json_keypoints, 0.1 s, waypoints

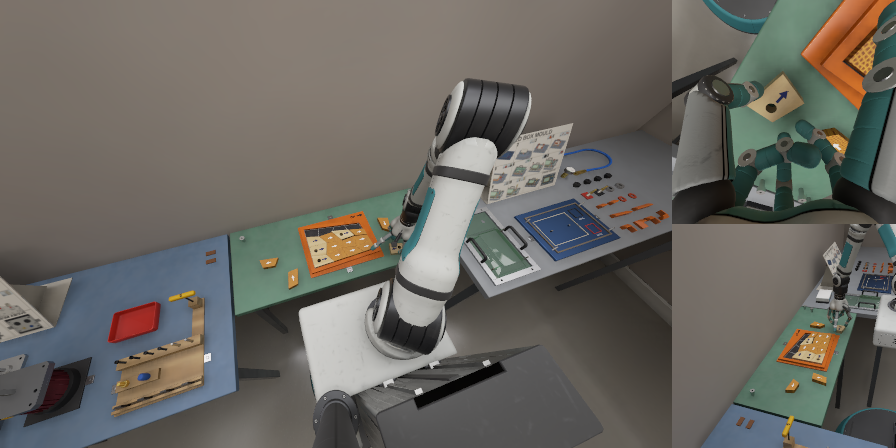R 372 -222 50, 0 1 -100, 97 -25 0, 49, tips 0 -48 147, 112 -37 129, 13 18 147, -15 21 147, 20 7 93. Base. Camera 9 163 867, 53 -17 -83, -30 -95 0
{"arm": {"points": [372.2, -222.7, 170.3, 338.7, -213.2, 50.4, 405.4, -230.7, 50.2], "thumb": [0.0, -48.5, 146.9], "index": [112.2, -36.5, 129.3], "middle": [13.1, 18.4, 146.7], "ring": [-15.4, 21.5, 146.6], "little": [19.9, 6.7, 93.3]}, "base": [0.0, 0.0, 0.000]}

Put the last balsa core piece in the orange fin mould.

{"arm": {"points": [372.1, -223.3, 168.6, 338.2, -214.2, 48.8, 404.8, -231.7, 48.4], "thumb": [0.0, -47.7, 146.4], "index": [111.5, -35.9, 129.1], "middle": [13.0, 18.3, 146.7], "ring": [-15.2, 21.4, 146.6], "little": [20.0, 6.7, 93.2]}, "base": [0.3, 0.4, 0.000]}
